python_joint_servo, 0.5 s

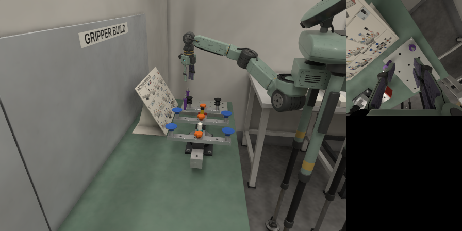R joints 56 109 -82 61 -77 106 36, 789 -252 206, 0 1 -100, -47 -88 0, 44. Torso joints 611. Base. Camera 389 1102 644, 31 -84 -45, -94 -35 -1
arm.servo_j([0.984, 1.894, -1.437, 1.061, -1.337, 1.843, 0.623])
arm.gripper.move(0.044)
torso.move(0.611)
base.move(0.000, 0.000, 0.000)

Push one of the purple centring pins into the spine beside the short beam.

arm.servo_j([0.967, 1.833, -1.492, 0.955, -1.401, 1.784, 0.491])
